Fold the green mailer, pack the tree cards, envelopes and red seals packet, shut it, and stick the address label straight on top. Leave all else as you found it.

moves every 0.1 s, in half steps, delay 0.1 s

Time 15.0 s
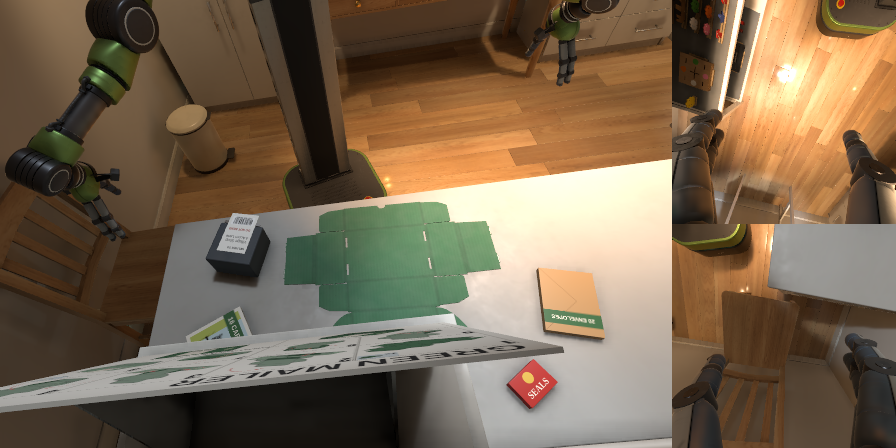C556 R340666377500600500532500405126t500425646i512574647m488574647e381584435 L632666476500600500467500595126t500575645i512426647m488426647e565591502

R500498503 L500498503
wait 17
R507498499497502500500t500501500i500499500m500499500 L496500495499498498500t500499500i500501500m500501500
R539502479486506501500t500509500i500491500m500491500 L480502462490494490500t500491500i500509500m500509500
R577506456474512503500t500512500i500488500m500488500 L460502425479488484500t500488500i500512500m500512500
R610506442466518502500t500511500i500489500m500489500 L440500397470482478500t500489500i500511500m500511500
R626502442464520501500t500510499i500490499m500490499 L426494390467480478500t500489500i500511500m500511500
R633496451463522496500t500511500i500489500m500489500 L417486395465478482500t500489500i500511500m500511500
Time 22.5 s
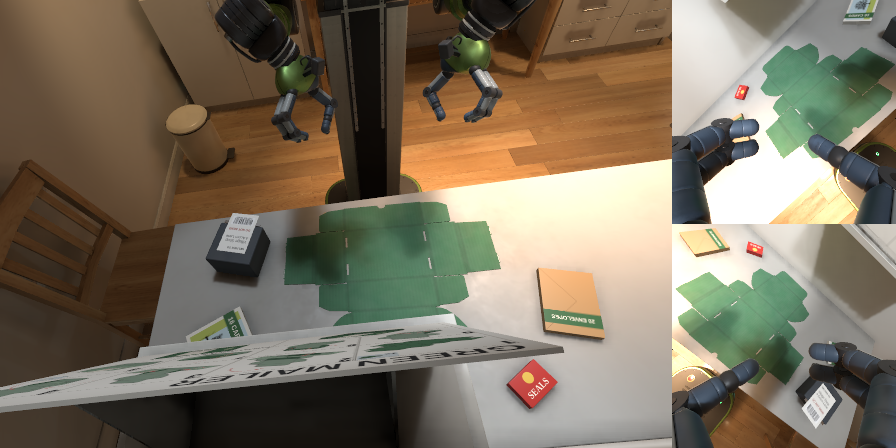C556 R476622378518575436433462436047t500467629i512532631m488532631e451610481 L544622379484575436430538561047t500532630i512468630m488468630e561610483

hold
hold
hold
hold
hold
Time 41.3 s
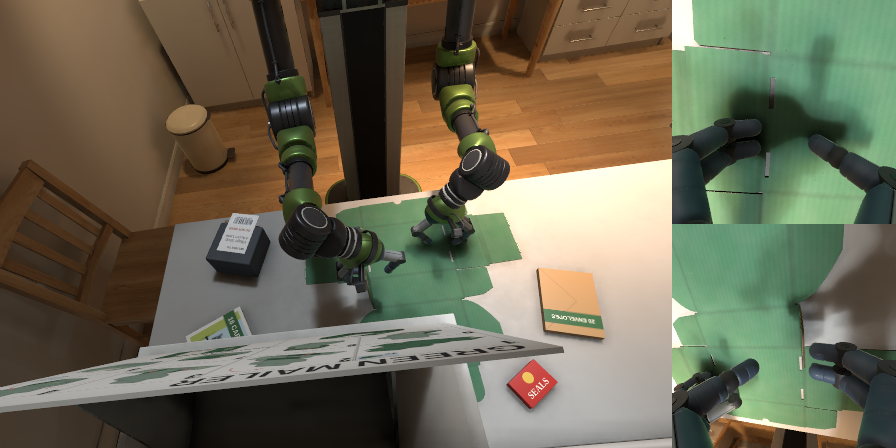C556 R499681332521598500402521494047t500467629i512532631m488531631e458642418 L544702359501598482400500494045t500532629i512470630m488470630e562655457

R430510598489500499500
R441516602 Lt500501501
R455524606500500500500 Lt500500501m500495504
R466530610507500502500 Lm500495505
R471534611511498501500
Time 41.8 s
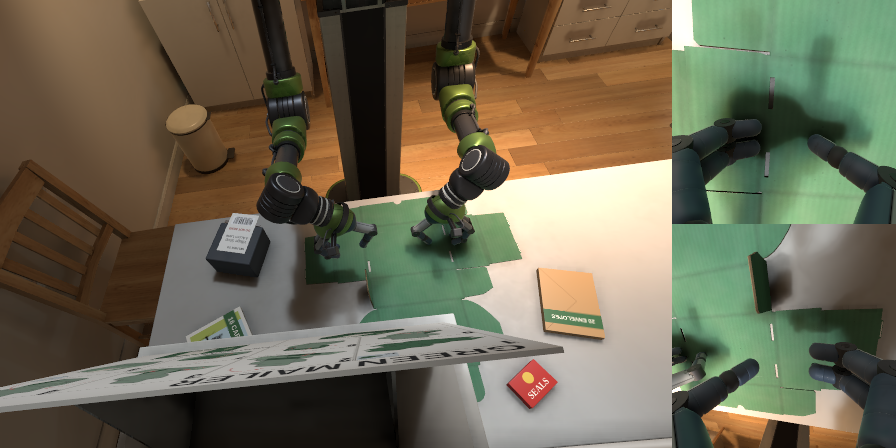C556 R486684352522597494402521493047t500467629i512532631m488531631e452652441 L544702359501598482400500494045t500532629i512470630m488469630e562655456

R477538611511498501500
R480542609510500500500
R489550601 Lt500500501
R499558591504500502500 Lm500496504
R507560566
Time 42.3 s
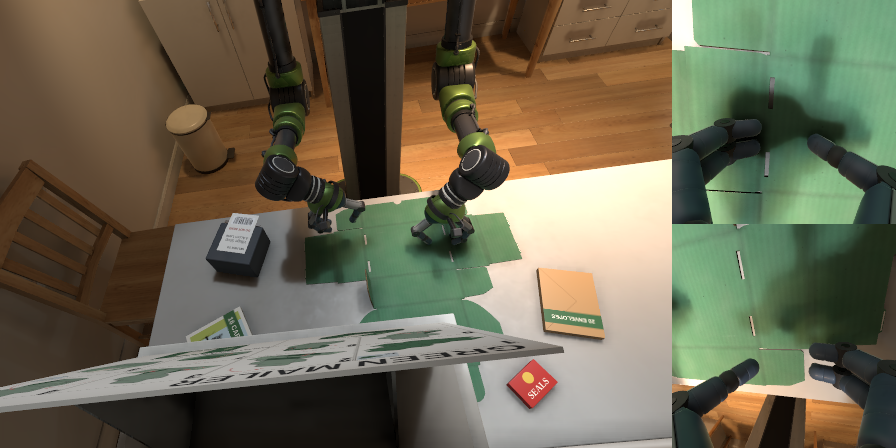C556 R482693375521598500402521494047t500467629i512532631m488531631e451655461 L544702359501598482400501494044t500531630i512470630m488469631e562655456

R511554542 Lm500496504
R515536521
R519516511
R517496505
R511480501
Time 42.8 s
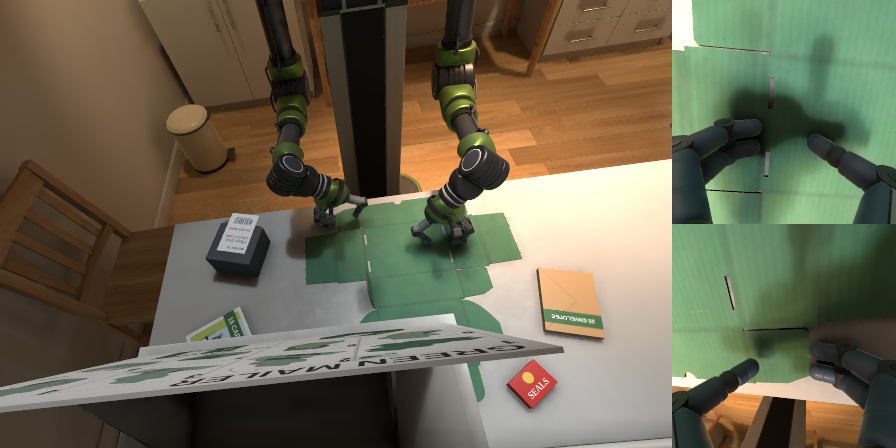C556 R484701382520598501402520494048t500467629i512532631m488532631e451656466 L544702359501598482400500494044t500531630i512470630m488469631e562655456

R510466502i500498499m500498499 Lm500497504
R514458501 Lt500501500
R520454502i500496499m500496499
R524454501m500496499
R530456502i500495499m500495499
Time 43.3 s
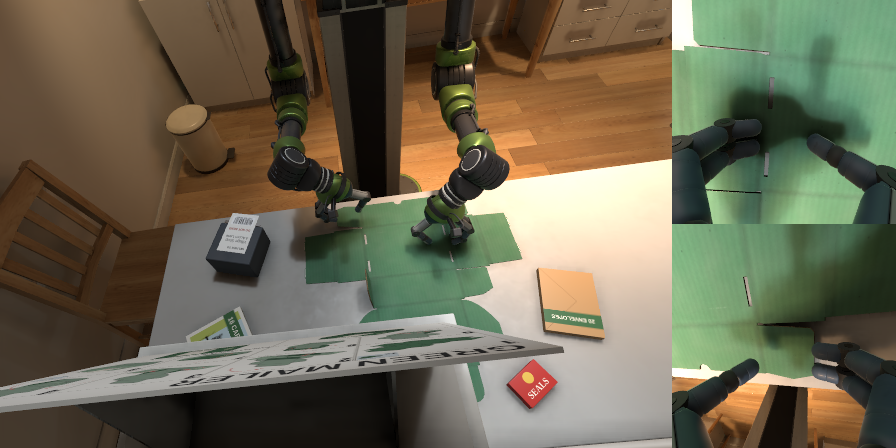C556 R486694382520598501402520494050t500467629i512535631m488535631e451656466 L544702359502598482400501495044t500531630i512470630m488469631e561655456

R535460502i500495499
R540464501i500495499m500495499
R544468503i500495499m500495499 Lm500498504
R548474502
R554480503i500497500m500497500
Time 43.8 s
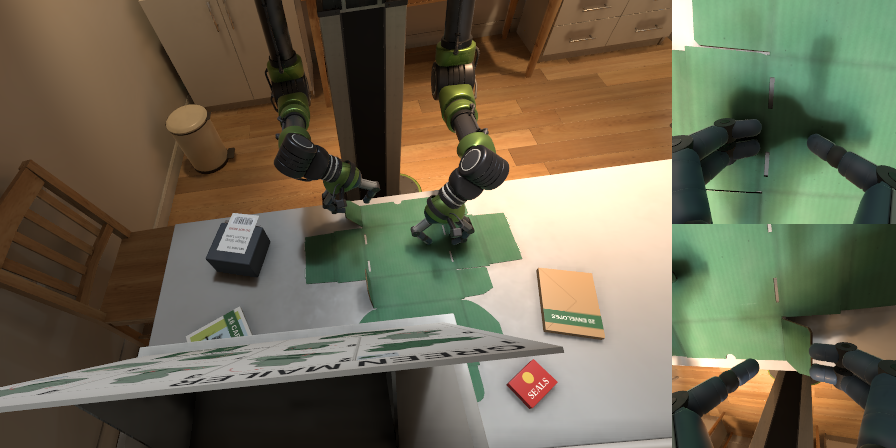C556 R492687383520598501402520494047t500467629i512531630m488531630e452656464 L544702359502598482400501495044t500531630i512470630m488469631e561655456

R557492503
R558504505i500502501m500501501 Lm500497503
R558520505i500503501m500503501 Lt500499499
R558530505
R557540503 Lt500499500
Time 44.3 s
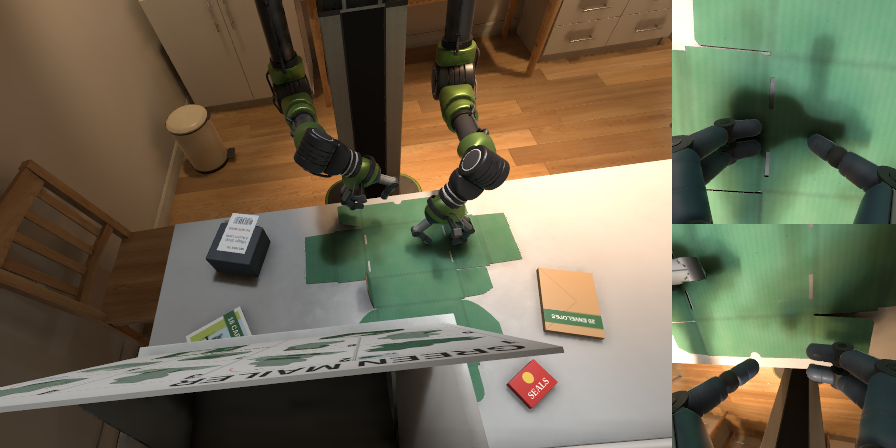C556 R504686383520598501402520494046t500467629i512530630m488530630e453655462 L544702359502598482400501494045t500532629i512470630m488470630e562655456

R554546503
R547552503
R539554504 Lm500497504
R527540504
R510516502
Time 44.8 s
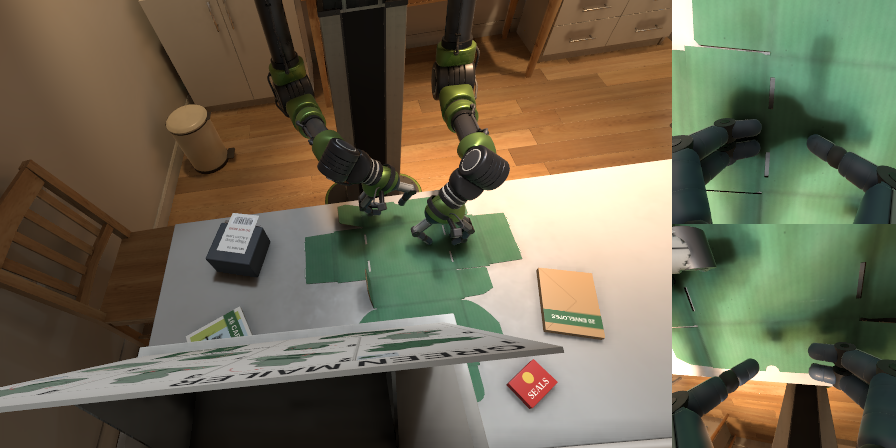C556 R515697384520598501402520494047t500467629i512531631m488531631e454655461 L544702359502598482400501494044t500531629i512470630m488470630e562655456

R487476500
R463444499
R445426498
R432426499
R423434498 Lt500500501
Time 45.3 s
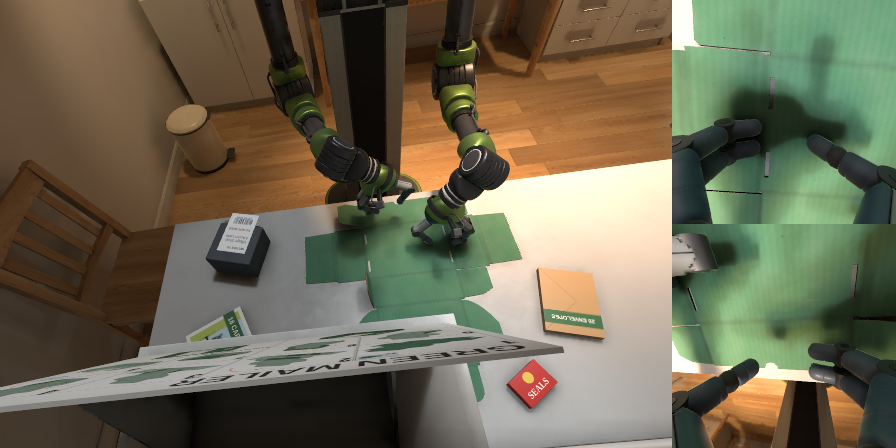C556 R510690384521598501402521494047t500467629i512531631m488531631e453655462 L544702359502598482400501494044t500531629i512470630m488470630e562655456

R421444497 Lm500497505
R441462497
hold
hold
hold
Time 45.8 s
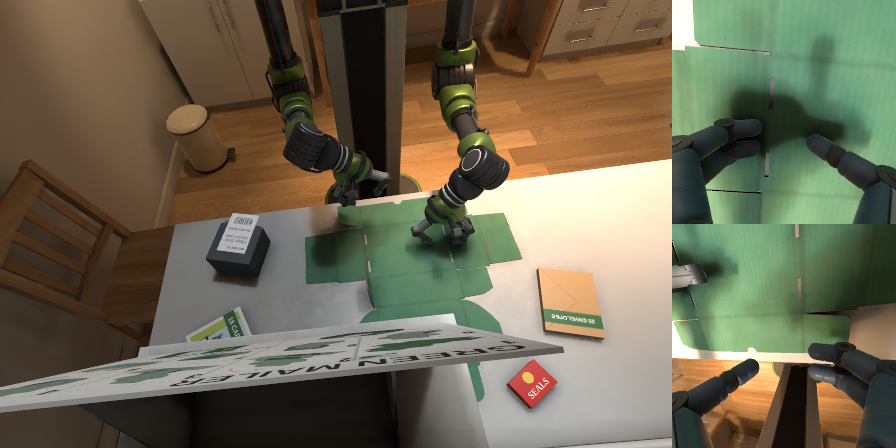C556 R498681383521598501402521494047t500467629i512531631m488531631e452655462 L544702359502598482400501494044t500531630i512470630m488470631e562655456

hold
Lt500501500
hold
Lm500497504
R500500500
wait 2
R468514498
R436530498
